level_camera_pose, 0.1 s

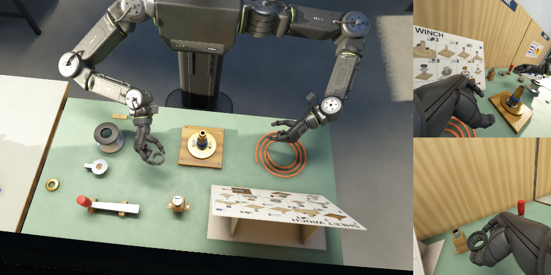R -130 889 325, 64 58 -51, -62 0 -78, 24, tips 12 13 104, 13 63 105, 6 38 56, -9 35 49, -18 34 45. L 265 869 421, -77 57 28, 34 1 94, 25, tips 13 -13 105, 13 -65 106, 6 -37 62, -8 -34 55, -18 -33 50. Camera 1819, 4 91 41, 100 -4 0
R467722331564558449438500422024t500500500i500500500m500500500r500500500l500500500 L566717355423557528534501594025t500500500i500500500m500500500r500500500l500500500

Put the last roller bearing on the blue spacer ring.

R477719337574557464456500410009t501507499i501492499 L566717355423557528534501594026t500501500
